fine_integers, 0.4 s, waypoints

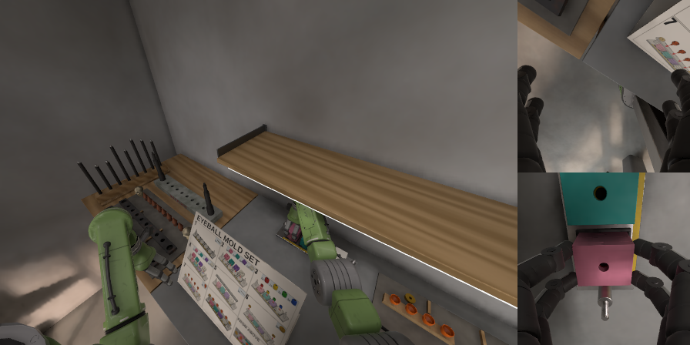R 635 -120 60, 0 -1 -100, -84 54 0, 53, tips 18 -35 146, 18 35 146, -18 35 146, -18 -35 146. L 370 380 136, 0 0 -100, 0 -100 0, 126, tips 18 74 147, 18 -74 147, -18 -74 147, -18 74 147. Base. Camera 121 7 750, 80 6 -59, 7 -100 0
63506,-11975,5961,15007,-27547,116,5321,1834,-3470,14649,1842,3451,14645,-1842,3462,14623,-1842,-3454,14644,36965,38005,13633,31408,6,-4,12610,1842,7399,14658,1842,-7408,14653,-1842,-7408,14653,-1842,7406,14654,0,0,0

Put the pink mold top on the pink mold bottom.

63569,-11992,5792,15015,-27559,135,6083,1834,-3895,14667,1842,3887,14673,-1842,3896,14648,-1842,-3884,14669,36975,38014,13624,31418,7,11,12610,1842,7399,14658,1842,-7408,14654,-1842,-7408,14653,-1842,7406,14654,1,2,0
